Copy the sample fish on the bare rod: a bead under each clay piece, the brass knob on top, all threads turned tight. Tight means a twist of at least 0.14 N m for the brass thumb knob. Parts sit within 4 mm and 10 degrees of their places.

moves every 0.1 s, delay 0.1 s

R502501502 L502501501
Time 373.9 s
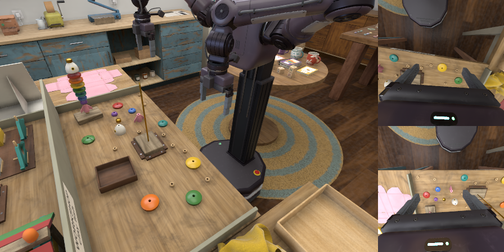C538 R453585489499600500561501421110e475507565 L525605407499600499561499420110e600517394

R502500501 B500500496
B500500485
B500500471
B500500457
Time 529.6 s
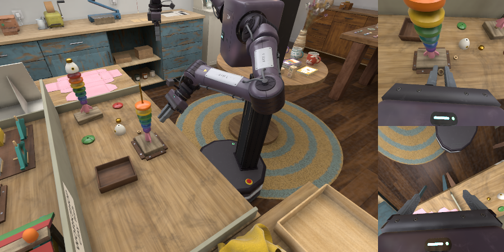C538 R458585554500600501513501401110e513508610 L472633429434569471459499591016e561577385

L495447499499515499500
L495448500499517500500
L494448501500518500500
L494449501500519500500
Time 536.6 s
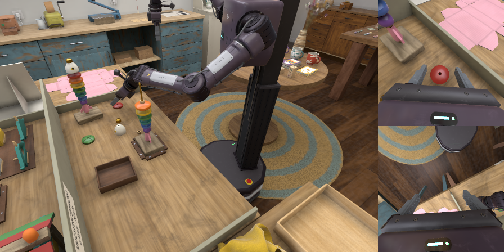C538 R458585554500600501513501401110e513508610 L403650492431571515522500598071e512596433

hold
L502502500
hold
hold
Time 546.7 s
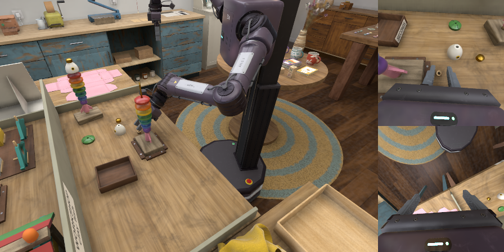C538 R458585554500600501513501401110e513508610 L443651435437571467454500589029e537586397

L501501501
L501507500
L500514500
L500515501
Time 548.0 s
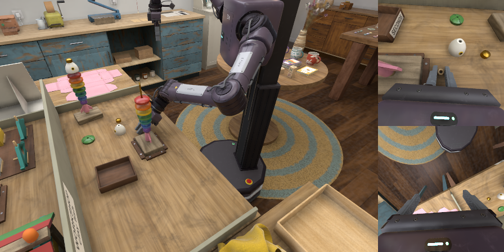C538 R458585554500600501513501401110e513508610 L443657435437571467454500589017e537586397

hold
L501500501500500500495
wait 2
L501488502
L500474503
L498461506
L497453510
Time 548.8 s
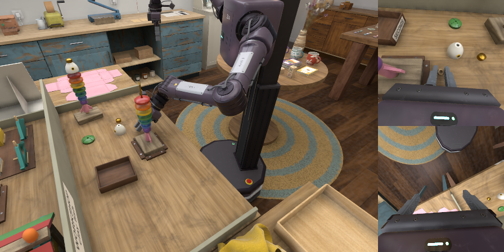C538 R458585554500600501513501401110e513508610 L443651435437570468454500589017e537586396

L497448511500502500500
L499447509499505499500
L502447503499509499500
L504447498500514500500e507468479
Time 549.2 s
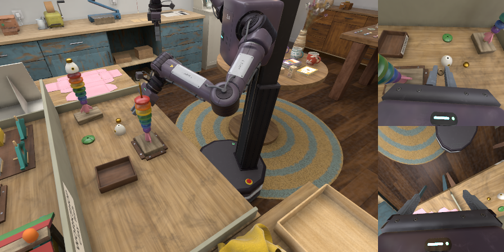C538 R458585555500600501513501401110e513508610 L441630438436570470458500591017e533590401

L506447495500517500500e517453468
L508447494500518500500e524450469
L508448495500518499500e527458474
L508449496500518499500e528468480
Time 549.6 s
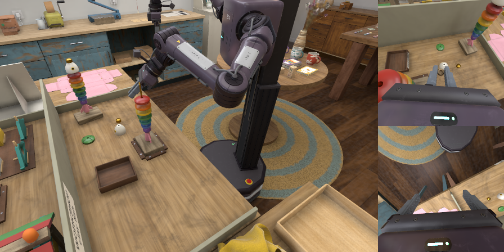C538 R458585554500600501513501401110e513508610 L443607435430570486480500598017e537573391

L508448495500518500500e528471485
L509450493500518500500e528476487
L512458488501517500500
L517470481501514499500
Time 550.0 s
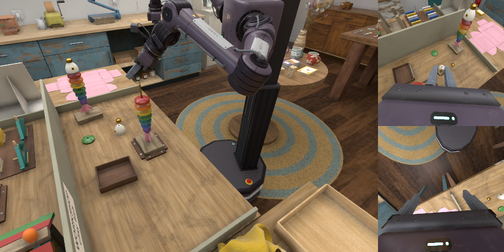C538 R458585554500600501513501401110e513507610 L447584431429570505507501600017e547560385

L520488474500509500500
L522504471
L519511474
L515510481
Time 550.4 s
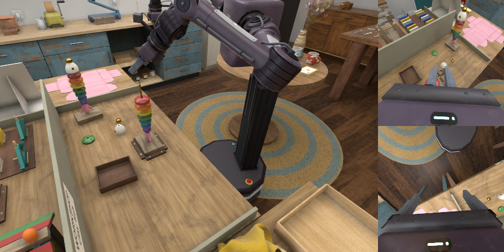C538 R458585554500600501513501401110e513508610 L455578420431570515521501598017e565555382

L508507492
hold
hold
L501500502
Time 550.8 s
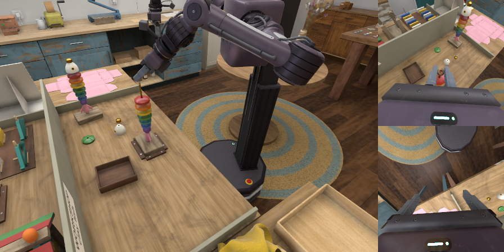C538 R458585554500600501513501401110e513508610 L458580414431570515521501598017e574552382

hold
L501502502
L501505502
L501508502
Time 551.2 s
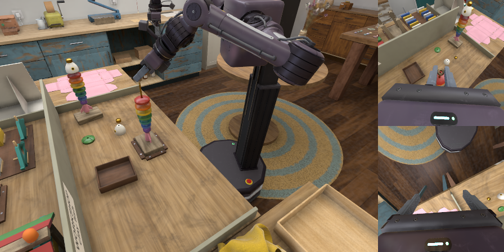C538 R458585554500600501513501401110e513508610 L458581414431570515521500598017e574552382

L501511502
L501518502
L501523502
L501523502
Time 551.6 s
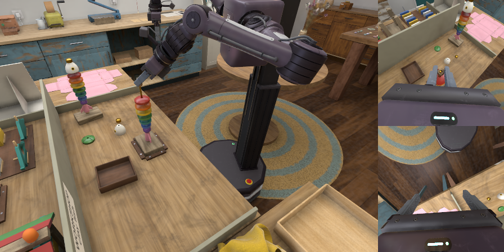C538 R458585554500600501513501401110e513508610 L458586414431571515521500598017e576551382

L501521502
L501516502
L501511502500500500512
hold
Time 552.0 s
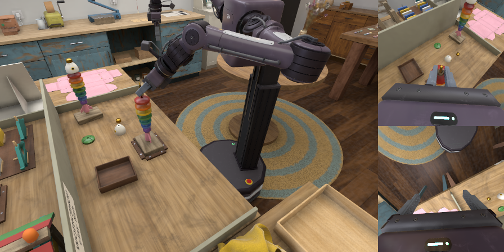C538 R458585554500600501513501401110e513508610 L458595414431570515521500598017e578550382

hold
L501500502
hold
hold
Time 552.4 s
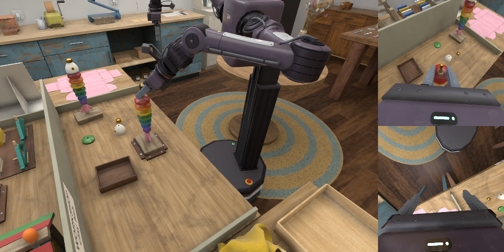C538 R458585554500600501513501401110e513508610 L458597414431571515521500598029e578550382

hold
hold
L513495499
L526490497500500500538
L538487499500498500500
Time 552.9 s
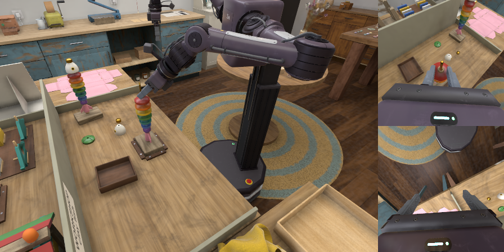C538 R458585554500600501513501401110e513508610 L462596413431571515521500598029e580549382

L542491505500495500500
L525506520500489500500
L503522535500484500500
L489531541501483499500
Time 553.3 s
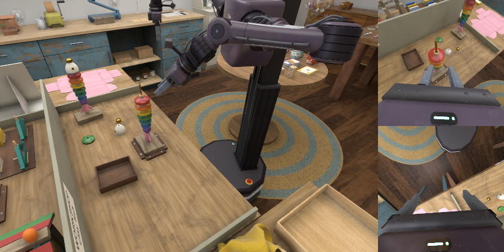C538 R459585555499600501513501401110e513508610 L475595418429570506509501600046e594541387

L484531539501484499500
L479531534500486500500
L473531529500487500500
L466531522499490500500
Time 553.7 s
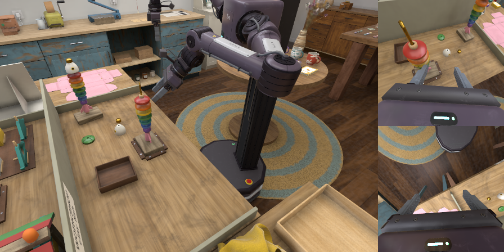C538 R458585554500600501513501401110e513508610 L466609433430571491486499599067e564560382

L460530515499493500500
L458530508500495500500e477519514
L456529504500495500500e480514512
L456528502500495500500
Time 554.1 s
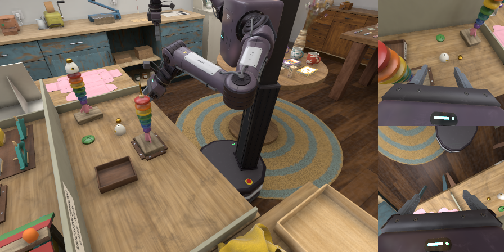C538 R458585555500600501513501401110e513508610 L448623438431571483476500597067e542576390

L456529502500496500500
L458532500500497501500
L462533498500498501500
L471529495
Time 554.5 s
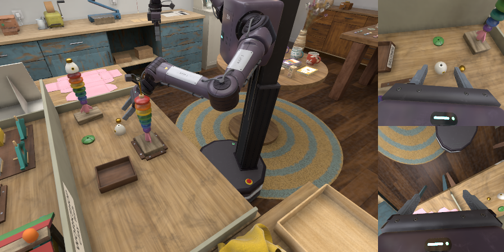C538 R458585554500600501513501401110e513508610 L428637438433571479470500595067e532582398

L481521495
L491511496
hold
L500499500
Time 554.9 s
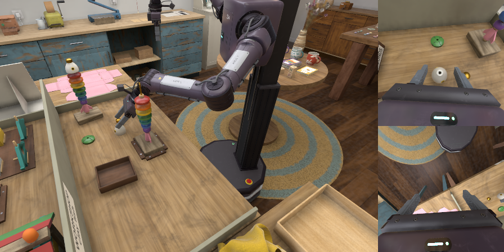C538 R458585554500600501513501401110e513508610 L421645436433571479470500595067e528584401

hold
hold
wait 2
L501501500
hold
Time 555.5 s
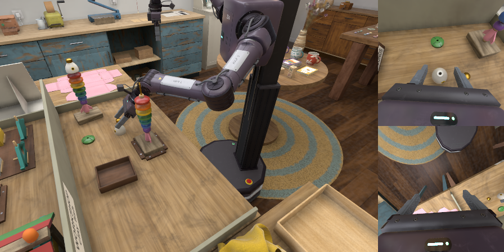C538 R458585554500600501513501401110e513508610 L421645436432571479470500595067e528584401

hold
hold
L501507501
L501514501
L501519502
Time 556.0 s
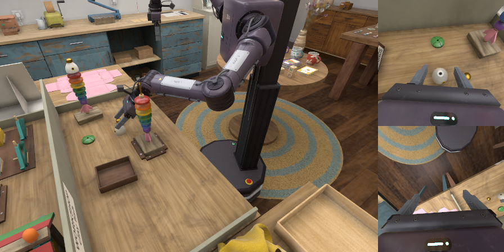C538 R458585554500600501513501401110e513508610 L421646435433571479470500595067e529584401

L501521502
L502518501
L502512501
L501505501
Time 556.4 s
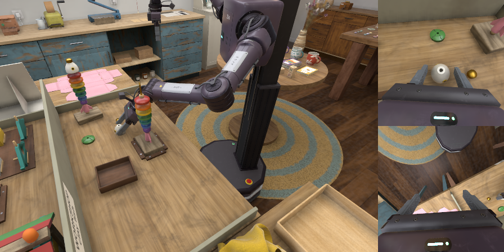C538 R458585554500600501513501401110e513508610 L421654436433571479470500595067e528586402

hold
hold
L501500501500500500478
hold
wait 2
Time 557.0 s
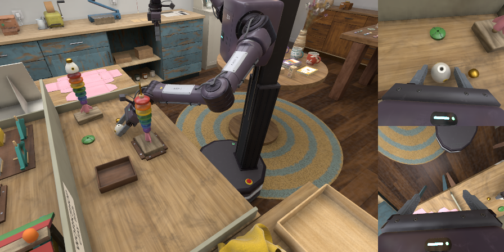C538 R458585554500600501513501401110e513508610 L421656436433571479470500595067e528587402

hold
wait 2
L501500501499500500496
hold
hold
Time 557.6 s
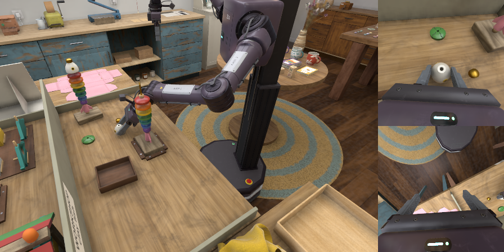C538 R458585554500600501513501401110e513508610 L421656436433571479470500595048e528587402

L501488501
L501474501
L501459502
L502451502
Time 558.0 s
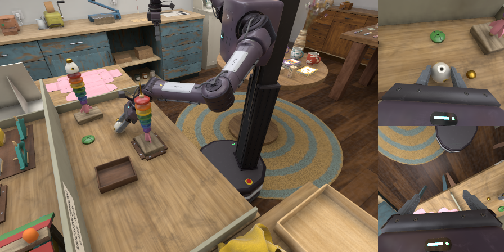C538 R458585554500600501513501401110e513508610 L421650435433571478470500595048e529585402

L501447502
L501447501
L503447501
L505447500
